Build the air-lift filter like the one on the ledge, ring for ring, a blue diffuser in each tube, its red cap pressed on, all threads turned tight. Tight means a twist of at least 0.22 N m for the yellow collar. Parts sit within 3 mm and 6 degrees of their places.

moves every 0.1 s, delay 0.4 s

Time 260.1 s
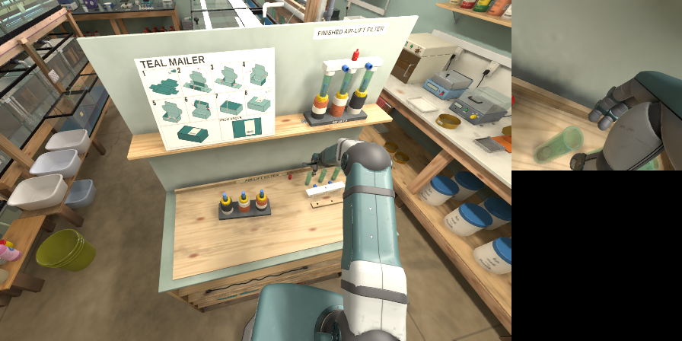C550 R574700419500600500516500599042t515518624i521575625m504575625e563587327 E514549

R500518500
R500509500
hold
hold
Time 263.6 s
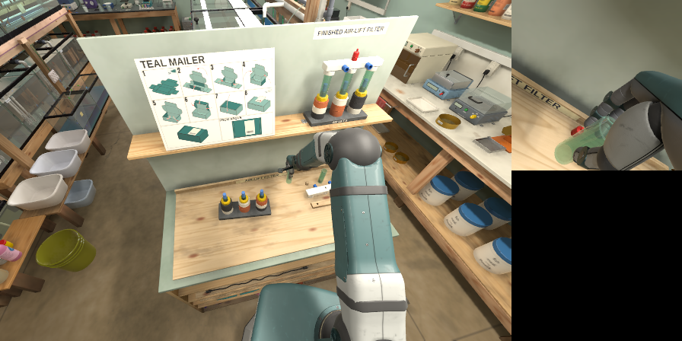C550 R539690406500600500495500600022t515525624i521562625m504563625e548572320 E514549

R446481479500490501500
R446481479499490500500
R446482478499489500500
R446483478500489500500
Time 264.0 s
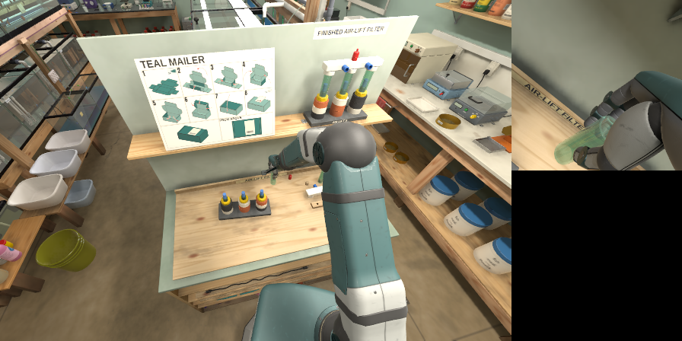C550 R518681397500600501480499598022t515526624i521562625m504563625e539563313 E514549

R445485478500489500500
R445487478500489500500
R445492478500490500500
R448496479500490501500
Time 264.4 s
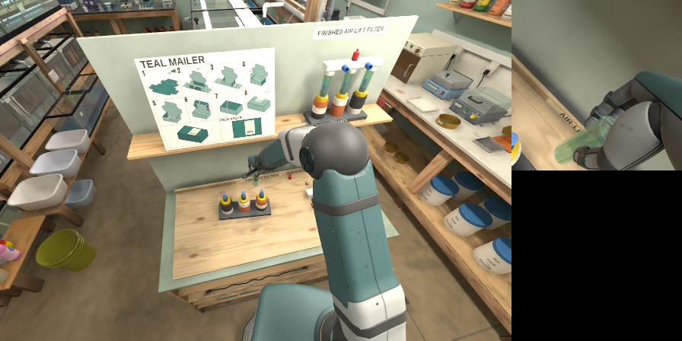C550 R496673388500600500466500594022t515526624i521562625m504563625e531558305 E514549

R460505483499493500500
R474512488499495500500
R487510494
hold
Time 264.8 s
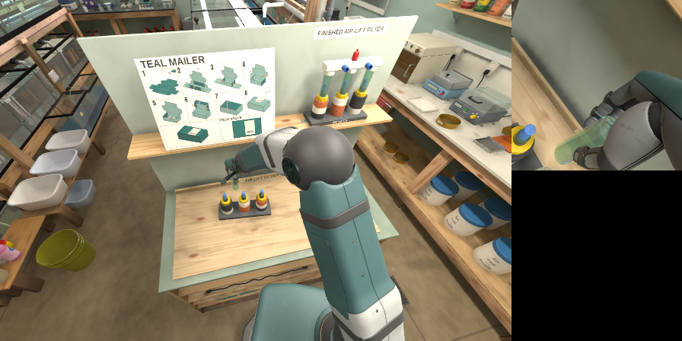C550 R472669378500600500450500587022t515526624i521562625m504563625e521556299 E514549

R499500499
hold
hold
R498500500
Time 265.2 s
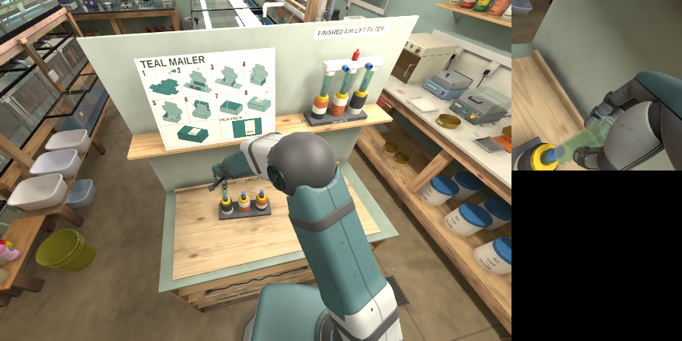C550 R465672375500600500446501584022t515526624i521562625m504563625e518558299 E514549

R497501500
R498504500501499500500
R500507500
R500510500500500500500
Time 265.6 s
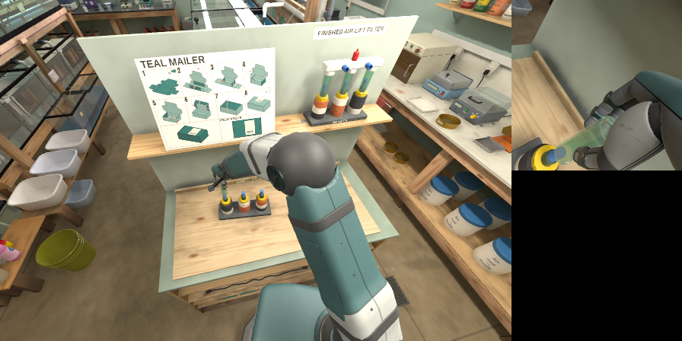C550 R464672375500600499446501584022t515526624i521562625m504563625e518558300 E514549

R501513500
R501516500
R501518500
R501517500
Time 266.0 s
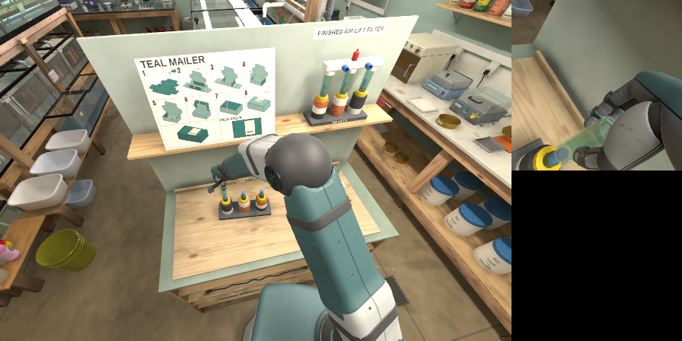C550 R464675375500600500445500584022t515526624i521562625m504563625e517560301 E514549

R501515500t500512497i499490497
R501512500
R501510500
hold
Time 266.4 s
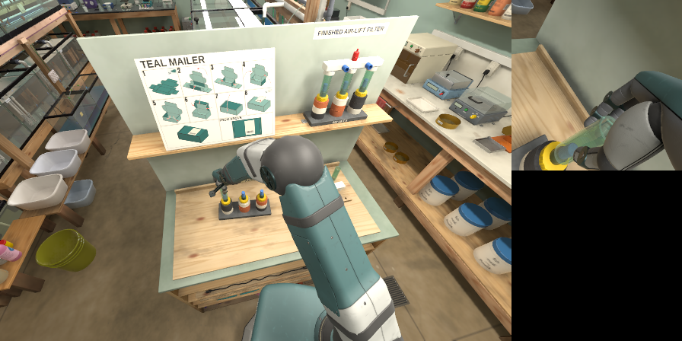C550 R464681375500600500446500584022t515526624i521562625m504563625e515563303 E514549

hold
R500501500
hold
Rt501509498i499493498m501498499
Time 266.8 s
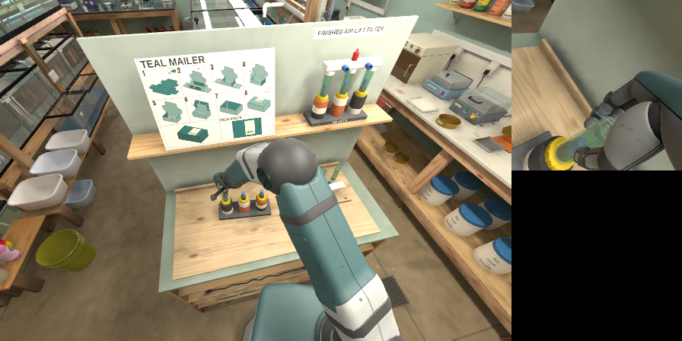C550 R464686375500600500446500584022t515525624i521562625m504563625e514566305 E514549

Rt500503500i500498500m500499500
R500500500t500499500i500501500m500501500
Rt500497500i500503500m500503500
Rt500496500i500505500m500506500
Rt501491500i500514500m500512500
Rt501494500i500511500
Rt501498500i500507500
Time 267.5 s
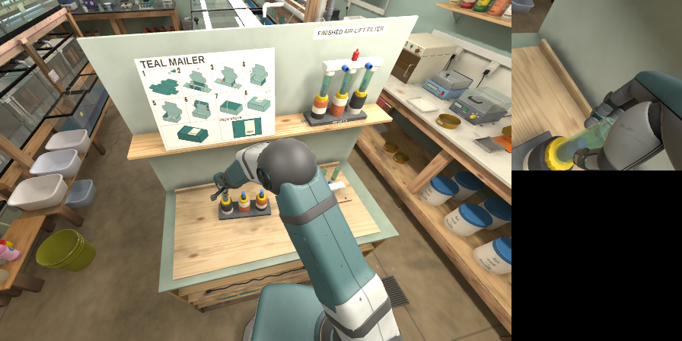C550 R464686375500600500446500584026t514523624i521564626m504564625e514566305 E514549

Rt500501500m500502500
hold
Rt500501500
hold
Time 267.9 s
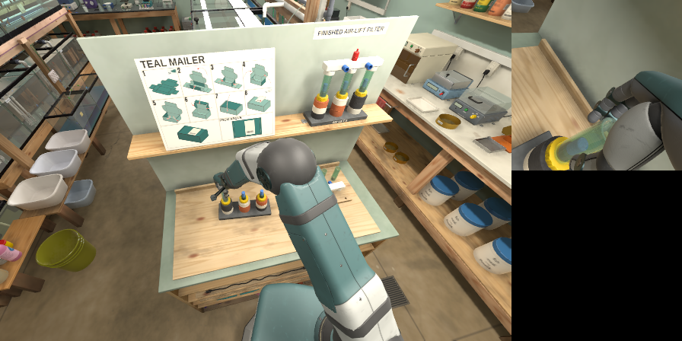C550 R464686375500600500446500584044t515517624i521575626m504575625e514566305 E514549

R500498500
R500487500
R503476501500501500500
R515474505500503500500
R529482510500506500500
R542495515500508500500
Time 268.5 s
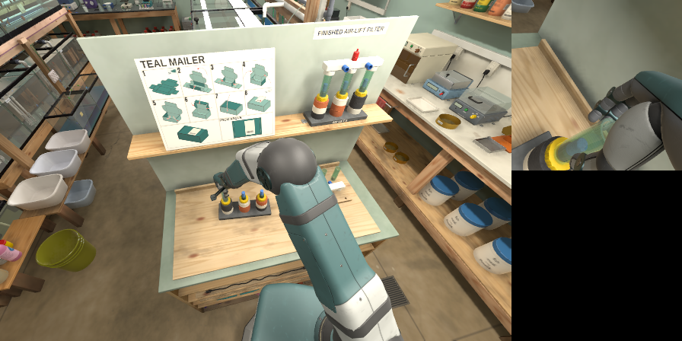C550 R464685375500600500446500584042t515518624i521575626m504575625e514566305 E514549

R549504518500510500500
R552509519500510500500
R553509519500510500500
R554509519500510500500
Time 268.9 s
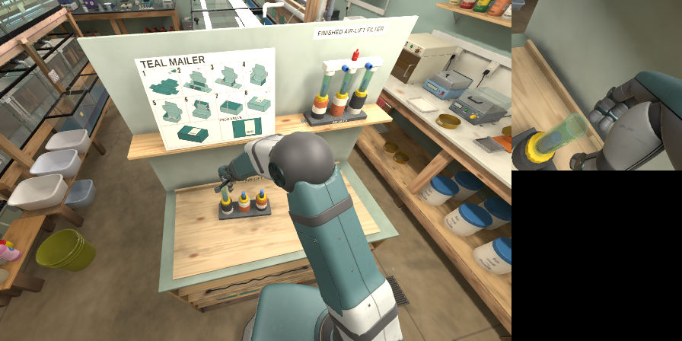C550 R472677378500600500451500587042t515518624i521575626m504575625e519560303 E514549

R554509519500511500500
R554510520500511500500
R554510520500510500500
R554510519500510499500
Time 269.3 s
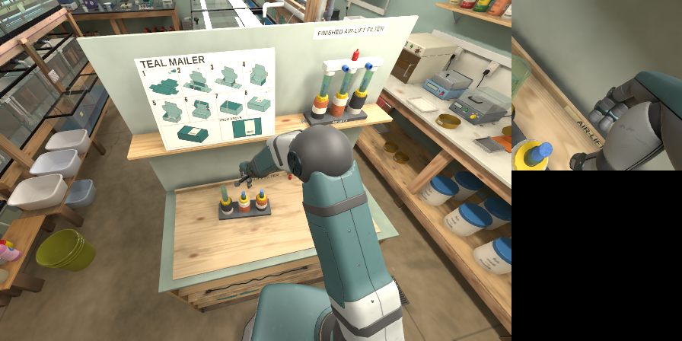C550 R493680386500600500464500593042t515518624i521575626m504575625e527560306 E514549

R554509519500510500500
R554510519500510500500
R554510519500510500500
R554510519501510500500
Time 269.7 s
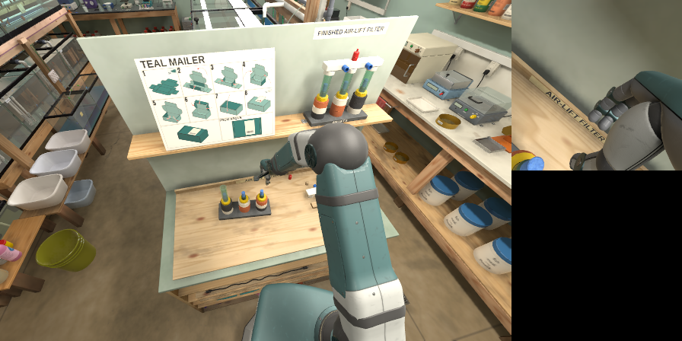C550 R517685395500600500481500598042t515518624i521575626m504575625e537564313 E514549

R554510519501509500500
R554510519500509499500
R553510519500509500500
R553510518501509500500
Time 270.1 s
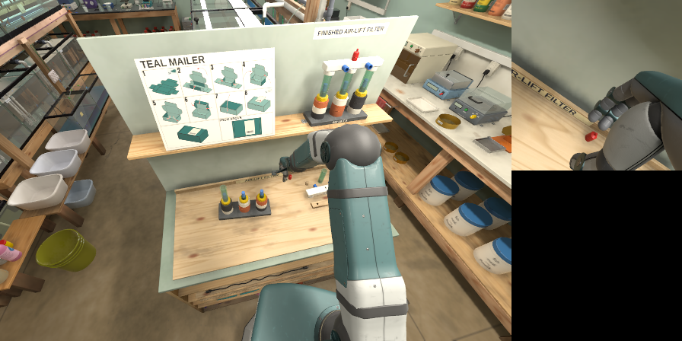C550 R536688402500600499494501600042t515518624i521575626m504575625e544567317 E514549

R553510518501509500500
R553510518500508500500
R553510518500508500500
R552510518500507499500
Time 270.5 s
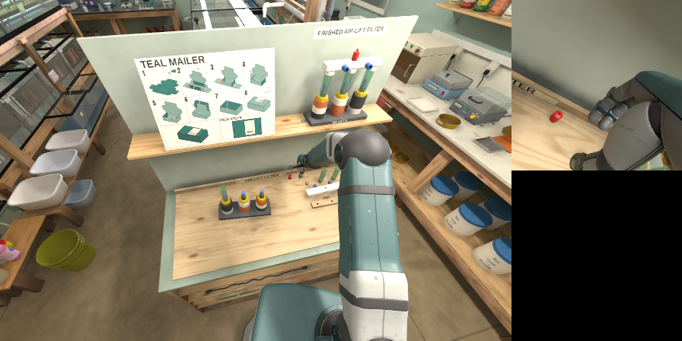C550 R557693410500600500507500600042t515518624i521575626m504575625e554574321 E514549

R549509517501507499500
R540508513501506500500
R530506509501504500500
R516503505
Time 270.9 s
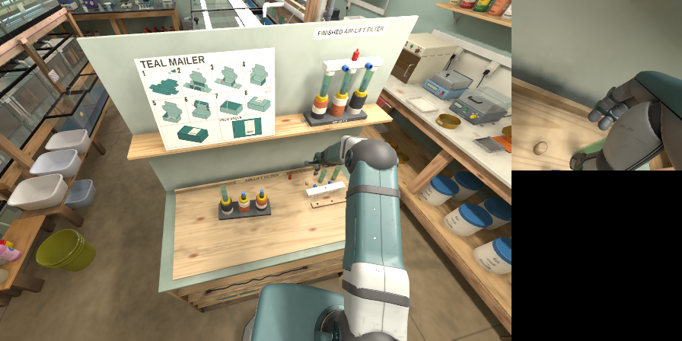C550 R579697418500600499519501598042t515518624i521575626m504575625e564583325 E514549

hold
R501499500500500500500
hold
hold
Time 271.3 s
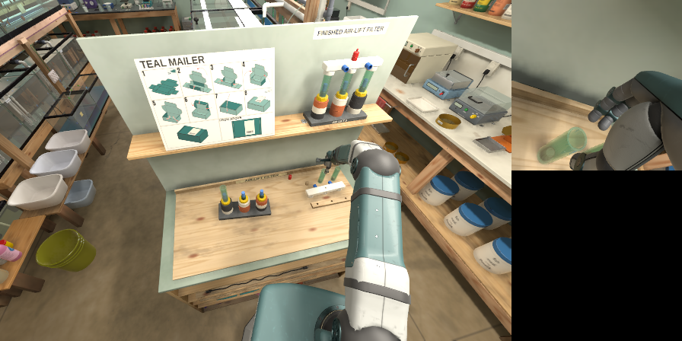C550 R594700423500600500526500597042t515518624i521575626m504575625e572594327 E514549

R495509501500499500500
R490518503
R492527502500499500500
R497529501
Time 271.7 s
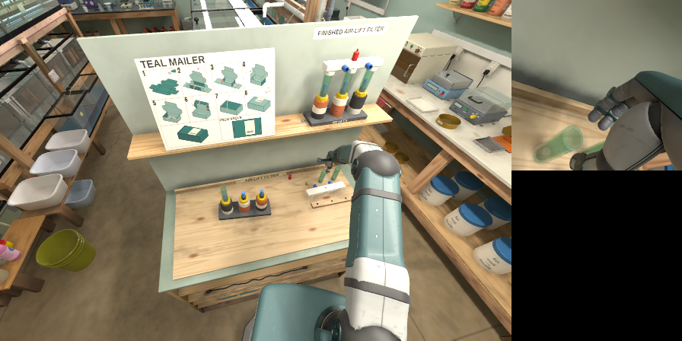C550 R594700424500600500526500596042t515518624i521575626m504575625e572594327 E514549

R500526500
R500518500
R500510499
R500503500
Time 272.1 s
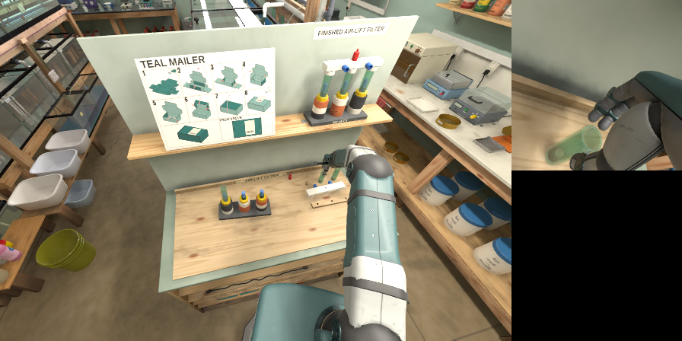C550 R591710424500600500525500597042t515518624i521575626m504575625e571601329 E514549

hold
hold
Rt500505500i500494500m500496500
hold
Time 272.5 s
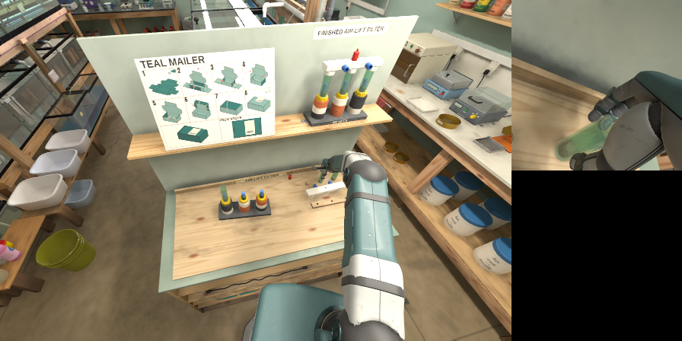C550 R591715424500600500525500597042t515518624i521575626m504575625e571605330 E514549

Ri500494499m500496500
Rt500504500i500494499m500496500
Rt500504500i500495500m500496500
Rm500496500
Rt500504500i500496500m500496500
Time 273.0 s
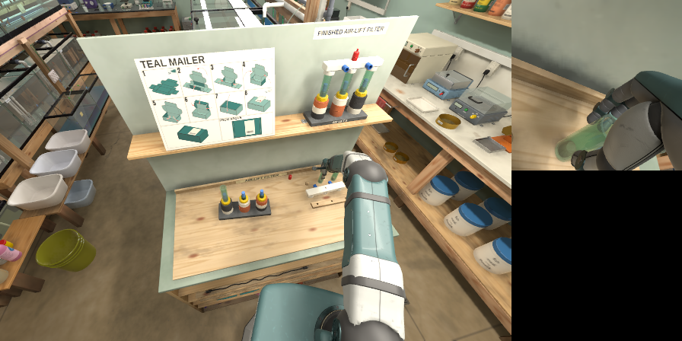C550 R591715424500600500525500597033t515522624i521570626m504572625e571605330 E514549

Rt500499500i500499500m500496500
Rm500496500
Ri500501500m500496500
Rm500495500
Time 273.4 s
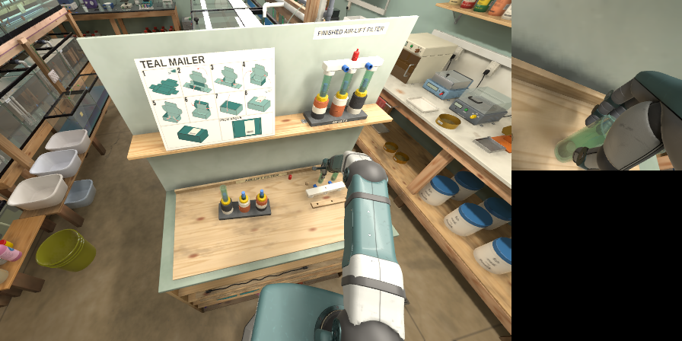C550 R591715424500600500525500597027t515525624i521566626m504568625e571605330 E514549

Rt500504500i500498500m501500500
Rt500509498i500494498m501500499
Rt500514497i500491498m500498499
R500499500t500512497i500493498m500496498
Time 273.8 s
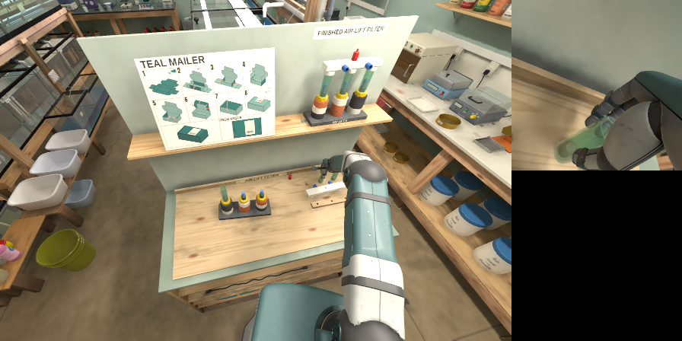C550 R591715424500600500525500597026t515523625i521566626m504563625e571605330 E514549

R500491500t501508498i499495499m500496499
R497482499
R484475493500498500500
R469474486500495500500
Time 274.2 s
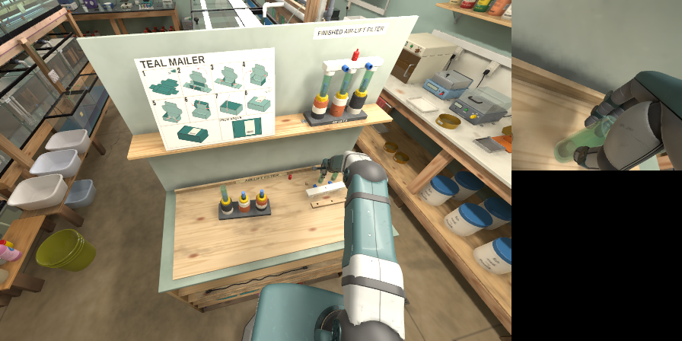C550 R591715424500600500525500597023t515526624i522564625m504564625e571605330 E514549

R457474482500493500500
R452475480500493500500
R451475479499493500500t501510498i500494498
R451476479499492500500t501511498i500493498m500496498
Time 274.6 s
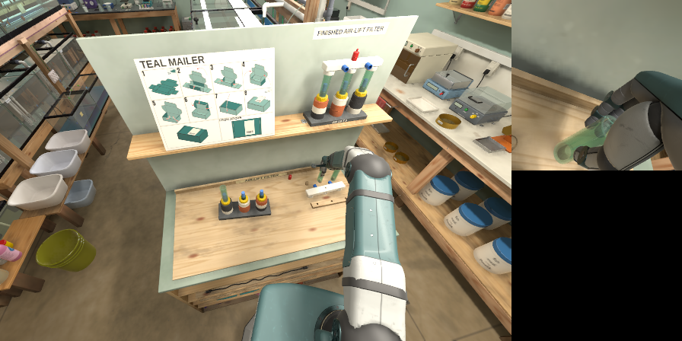C550 R585706421500600500522500598023t515526624i521564625m504564625e568594328 E514549

R449476479499492500500t501512497i500492498
R448477478500492500500
R448477479500491500500
R449478479499491500500
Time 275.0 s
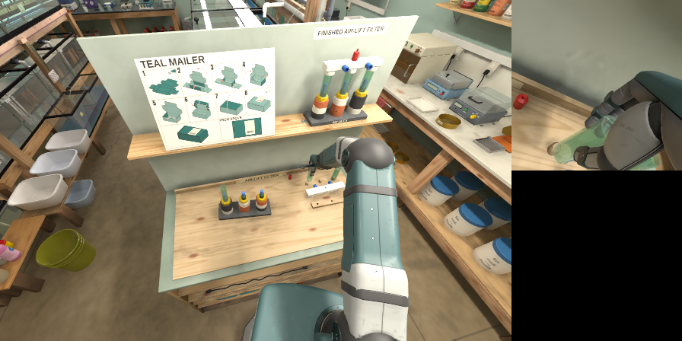C550 R566695413500600501511499599023t515526624i521563625m504564625e559579324 E514549

R449479479499491500500
R448479478499491501500
R447479478500490501500
R447480478500490500500
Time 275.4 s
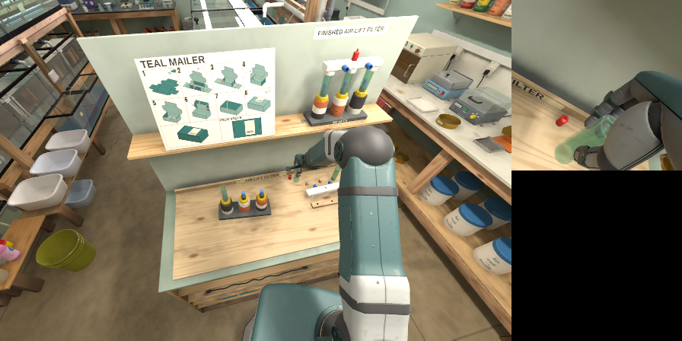C550 R548687405501600501500499600022t515527624i521563625m504564625e552570318 E514549

R448481478499490500500
R447482478499490500500
R446483478500489500500
R446485478500489500500
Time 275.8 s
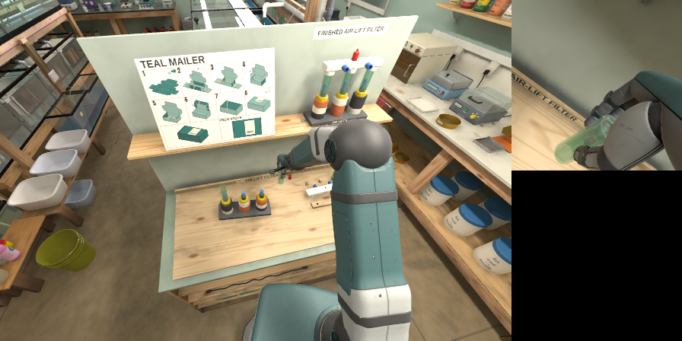C550 R527678396500600501486499599022t515527624i521563625m504564625e543561311 E514549

R447489477499489500500
R450495478499490500500
R460504483500492501500
R473511489500495501500t501510498i499494498
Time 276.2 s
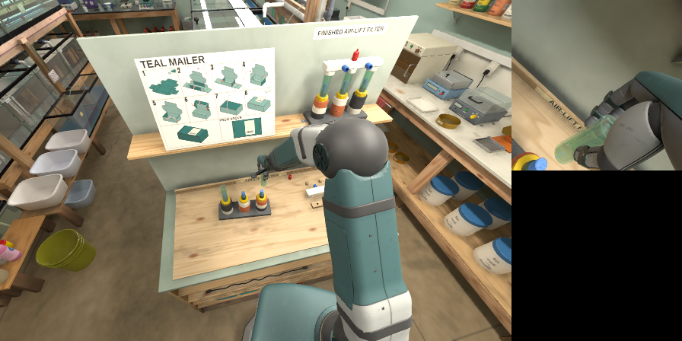C550 R503670385500600501469500595022t515527624i521563625m504564625e534554301 E514549

R486509495t501508498
R494503498500499500500i500495498m500497499
hold
R500500499
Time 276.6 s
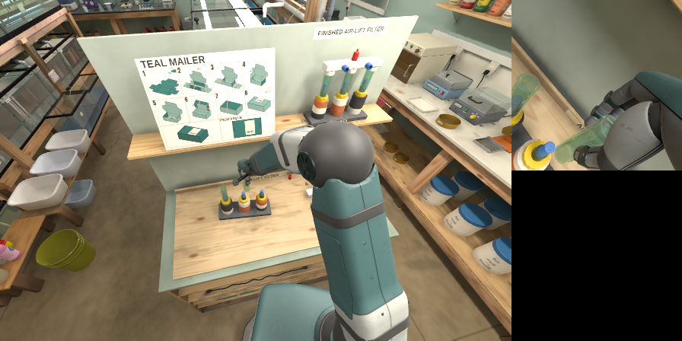C550 R488671379500600500459500591022t515527624i521563625m504564625e529553299 E514549

hold
R499500500
R499500500
R499504500
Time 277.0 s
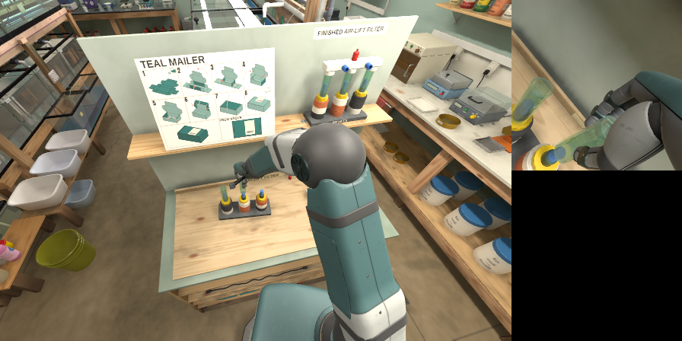C550 R486672378500600500458500591023t515526624i522563625m504564625e526554300 E514549

R500508500500500500500
R500511500
R500513500
R500516500
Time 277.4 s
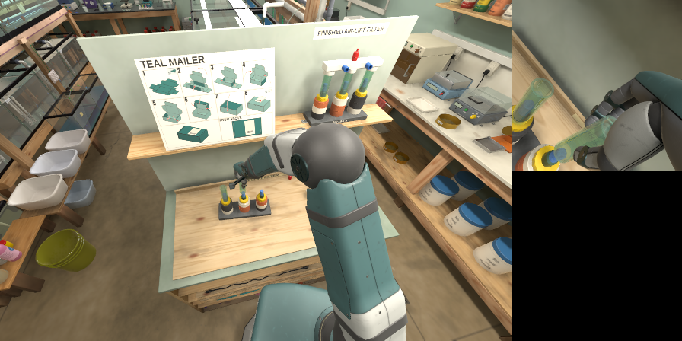C550 R485672378500600500458500591023t515526624i522563625m504564625e526554300 E514549

R501518500
R501517500
R501515500
R501512500
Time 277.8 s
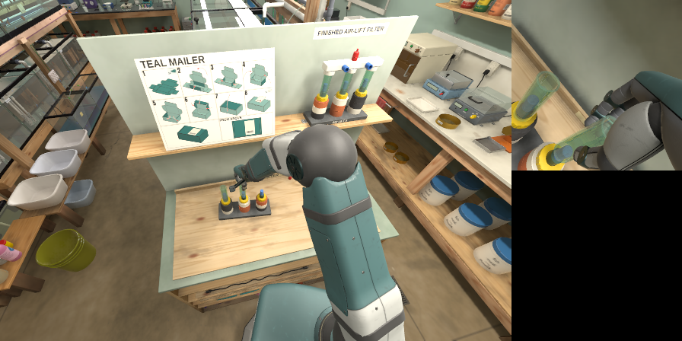C550 R485678378500600500458500591023t515526624i522563625m504564625e525558303 E514549

R501510499
hold
R500502500
hold
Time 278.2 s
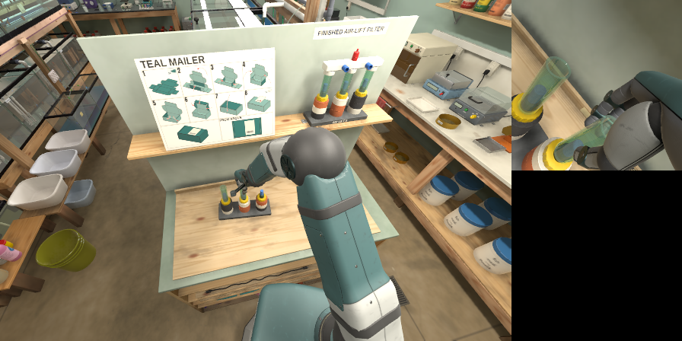C550 R485684378500600500458500591023t515526624i522564625m504564625e524561305 E514549

hold
Rt500506499i499496499
Rt500502500i500499500m500499500
Rt500499500i500501500m500501500
Rt500497500i500503500m500504500
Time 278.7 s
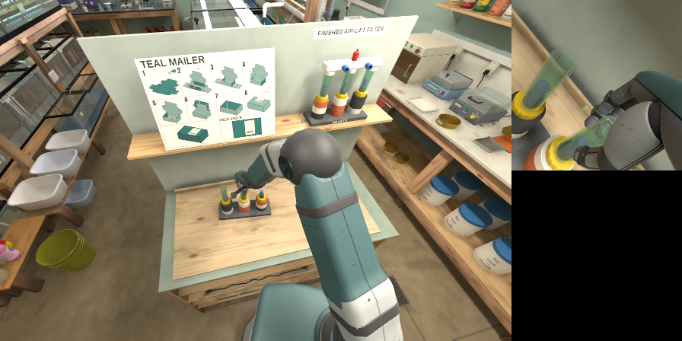C550 R485686378500600500458500591023t515526624i522563625m504564625e523562307 E514549

Rt500495500i500505500m500506500
Rt500491500i500511500m500510500
Rt500495500i500509500
hold
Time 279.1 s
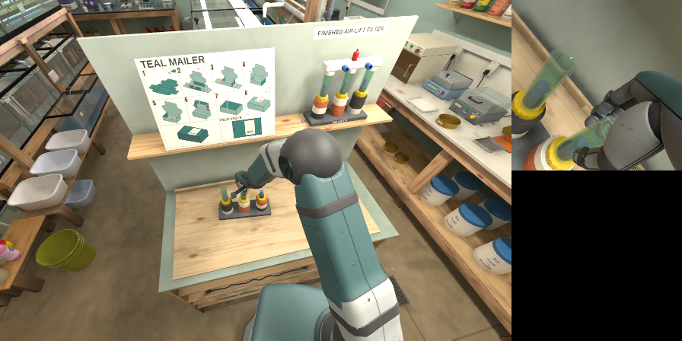C550 R485686378500600500458500591025t515525624i522564625m504565625e523562307 E514549

hold
hold
hold
hold
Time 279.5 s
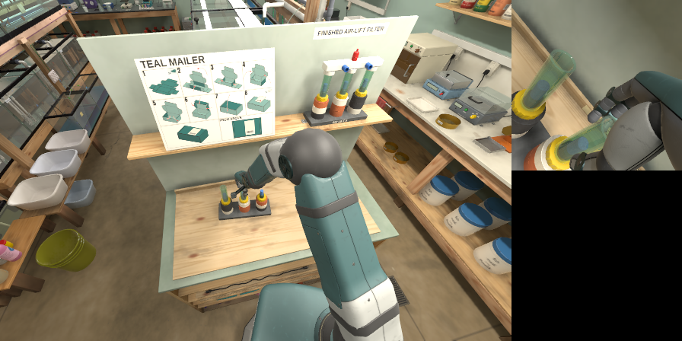C550 R485686378500600500458500591042t515518624i521575625m504575625e523562307 E514549

R500497500
R500486500
R503476500
R515475505500503500500
R529483511500506500500
R541494517500509500500
R548503519500510500500
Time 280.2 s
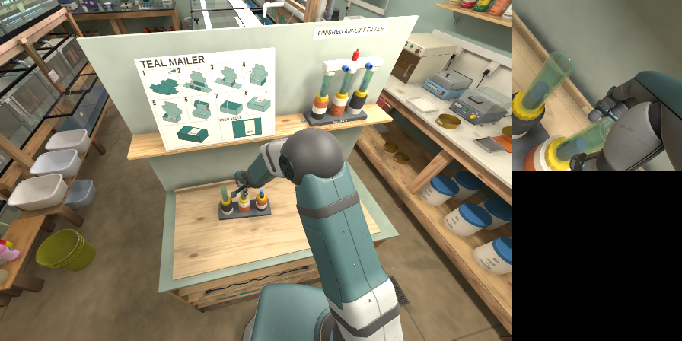C550 R485684378500600500458500591042t515518624i521575625m504575625e524561305 E514549

R552508520500511500500
R553509520500511500500
R554510521500511500500
R554510521500510500500
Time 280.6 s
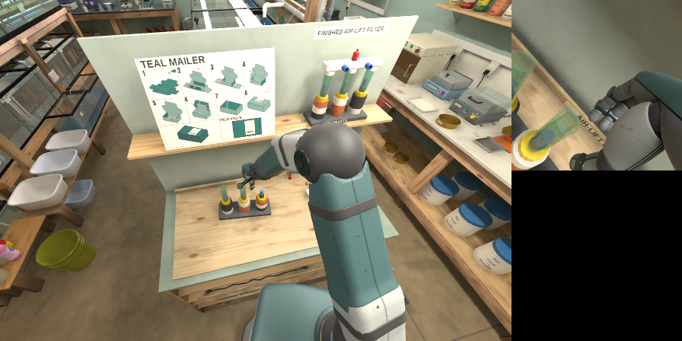C550 R496677382500600500465500594042t515518624i521575625m504575625e529557304 E514549

R553509521500510500500
R553510520500510500500
R554510520501510500500
R554510520501510500500
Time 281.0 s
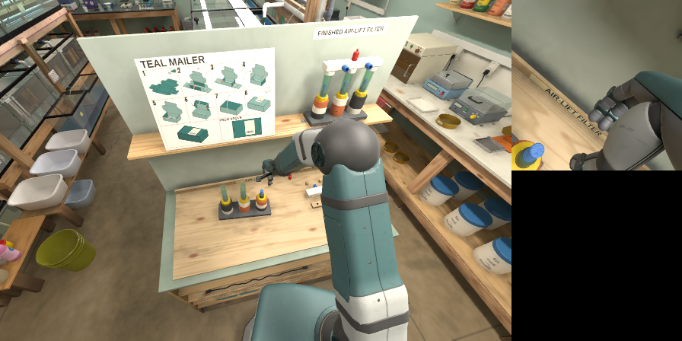C550 R516681390500600500480500598042t515518624i521575625m504575625e538559309 E514549

R554510520500509500500
R553510520500509499500
R553510519500509500500
R553510519501509500500
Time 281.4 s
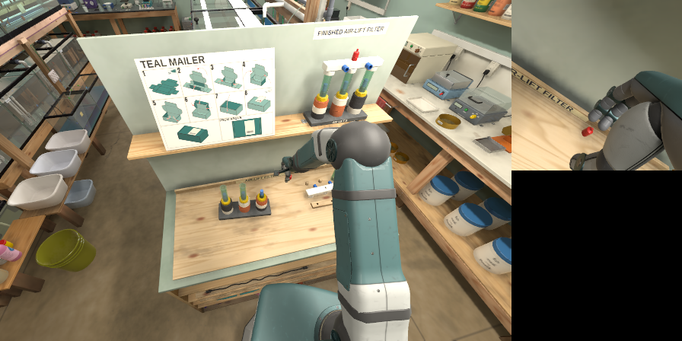C550 R538685399500600500495500600042t515518624i521575625m504575625e547564314 E514549

R553510520501508500500
R553510520500508499500
R553510520500508500500
R553510519501508500500
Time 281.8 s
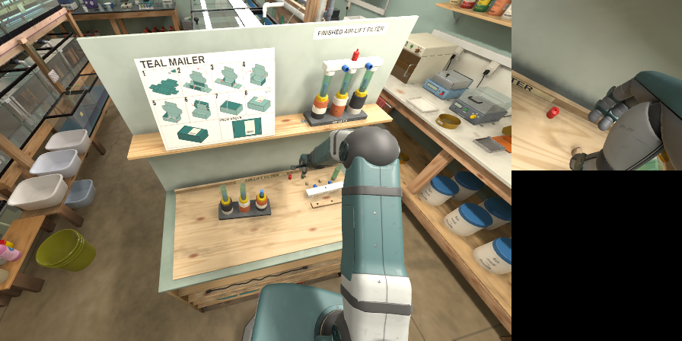C550 R559689407500600500508500600042t515518624i521575625m504575625e556571319 E514549

R553510519501507500500
R553510519501507499500
R551510519500506500500
R547509518500506500500
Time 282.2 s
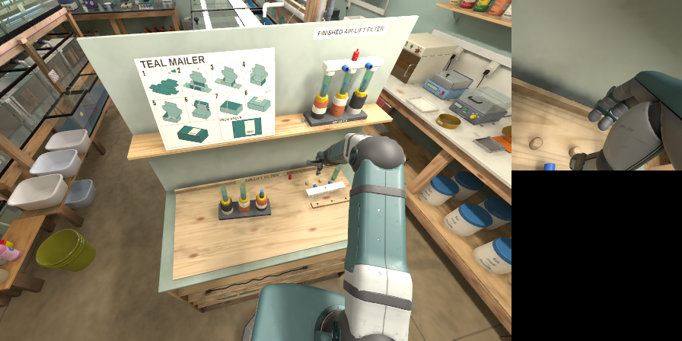C550 R580693416500600499520501598042t515518624i521575625m504575625e566581323 E514549

R539507514501505500500
R529506510501503499500
R516503505501502499500
hold
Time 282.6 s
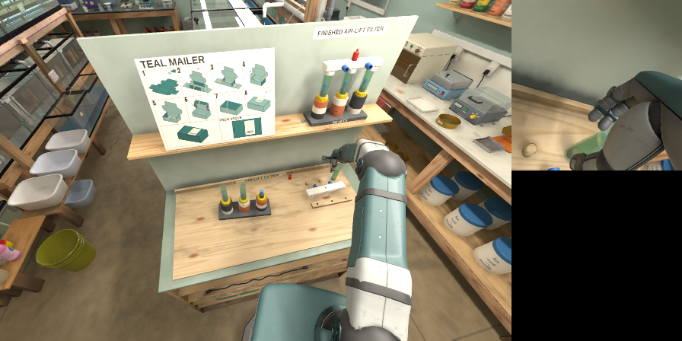C550 R602698424500600499530501595042t515518624i521575625m504575625e575595327 E514549

R501499500
hold
R499501500
R494509500500499500500
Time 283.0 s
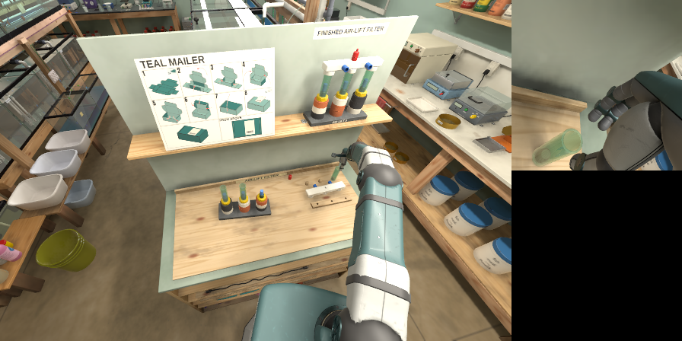C550 R614700429500600500535500594042t515518624i521575625m504575625e580606327 E514549

R489517500500498500500
R490525500
R496530500
R500526500
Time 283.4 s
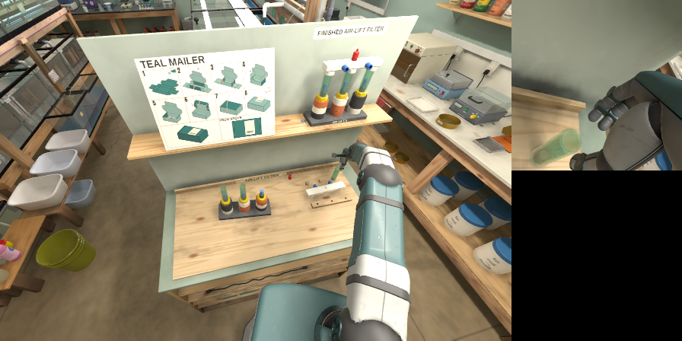C550 R613701429500600500535500594042t515518624i521575625m504575625e580607328 E514549

R501519500
R500509500
hold
hold
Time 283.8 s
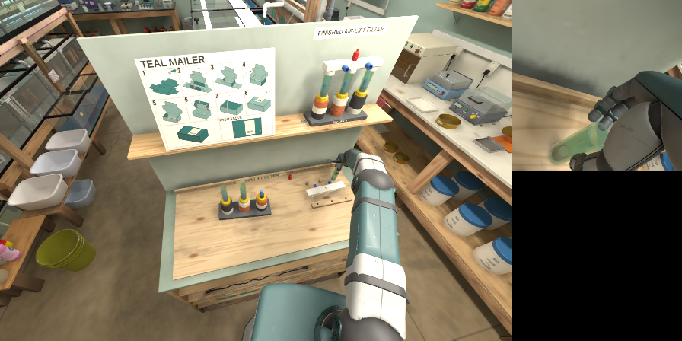C550 R611711429500600500534500594042t515518624i521575625m504575625e579612329 E514549

hold
Rt500505500i500496500m500496500
hold
Rt500505500i500496500m500496500
Rt500504500i500496500m500496500
Rt500504500i500496500m500496500
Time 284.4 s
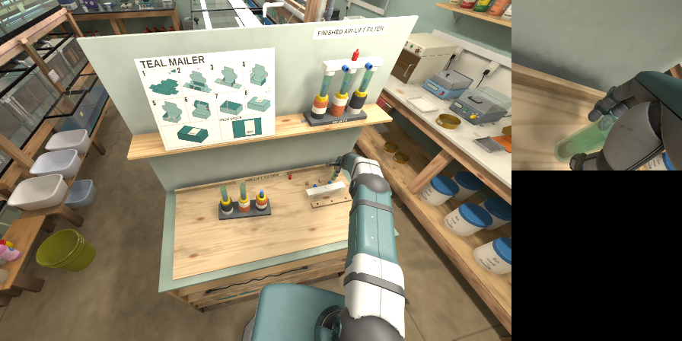C550 R611715429500600500534500594042t515518624i521575625m504575625e579617329 E514549

Rt500504500i500496500m500496500
Rt500504500i500496500m500496500
Rt500504500i500496500m500496500
Rt500501500i500496500m500495500
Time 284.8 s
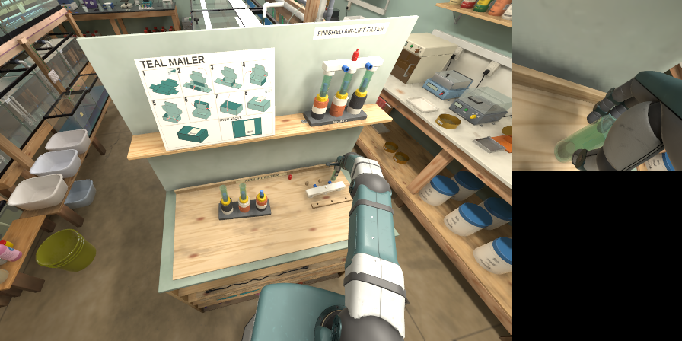C550 R611715429500600500534500594033t515523624i521571625m504571625e579617329 E514549

Rt500502499i500499500m501500500
Rt500508498i499497499m501499499
Rt501514496i499495498m500498498
R500499500i499494498
R500491500t501512497i500493498m500495499
